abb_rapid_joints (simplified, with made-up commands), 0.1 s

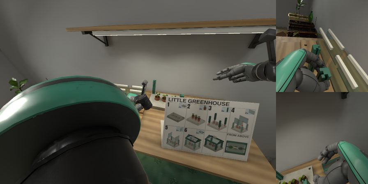R joints 94 3 -83 61 81 -40 70, 588 226 368, -12 73 -67, 99 15 -1, 35, tips 15 22 124, 24 72 125, 6 72 125, -10 40 66, -21 39 59. L joints -22 22 20 129 -31 -99 137, 299 544 153, 55 54 -63, 70 -71 1, 21, tips 15 -29 124, 24 -64 125, 6 -65 125, -10 -40 65, -21 -39 59. Torso joints 334. Base. Head 60 35. Camera 64 76 585, 39 70 -60, 86 -51 -4
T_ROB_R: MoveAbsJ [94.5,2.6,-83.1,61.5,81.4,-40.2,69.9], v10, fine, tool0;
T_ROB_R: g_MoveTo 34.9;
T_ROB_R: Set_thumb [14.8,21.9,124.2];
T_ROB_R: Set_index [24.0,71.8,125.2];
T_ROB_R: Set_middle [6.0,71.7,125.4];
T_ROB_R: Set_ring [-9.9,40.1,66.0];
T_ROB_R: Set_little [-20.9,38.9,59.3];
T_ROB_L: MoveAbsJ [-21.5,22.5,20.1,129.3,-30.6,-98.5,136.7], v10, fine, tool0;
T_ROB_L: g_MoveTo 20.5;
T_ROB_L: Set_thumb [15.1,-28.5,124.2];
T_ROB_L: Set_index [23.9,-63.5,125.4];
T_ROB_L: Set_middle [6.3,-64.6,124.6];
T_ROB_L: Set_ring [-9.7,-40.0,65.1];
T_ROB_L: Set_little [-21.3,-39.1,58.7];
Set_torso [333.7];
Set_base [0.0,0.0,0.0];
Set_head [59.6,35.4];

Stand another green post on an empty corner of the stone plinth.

T_ROB_R: g_MoveTo 35.3;
T_ROB_R: Set_thumb [14.7,21.6,124.3];
T_ROB_R: Set_index [24.1,72.0,125.2];
T_ROB_R: Set_middle [6.0,71.9,125.4];
T_ROB_R: Set_ring [-9.9,40.2,66.1];
T_ROB_R: Set_little [-21.4,39.1,58.7];
T_ROB_L: MoveAbsJ [-21.3,22.9,20.4,129.9,-30.2,-99.3,136.1], v30, fine, tool0;
T_ROB_L: g_MoveTo 4.7;
T_ROB_L: Set_thumb [15.9,-42.3,120.7];
T_ROB_L: Set_index [23.0,-56.5,123.4];
T_ROB_L: Set_middle [5.7,-59.3,123.1];
T_ROB_L: Set_ring [-9.7,-40.0,62.1];
T_ROB_L: Set_little [-20.7,-39.6,56.3];
Set_base [0.0,0.2,0.0];
Set_head [59.5,35.4];
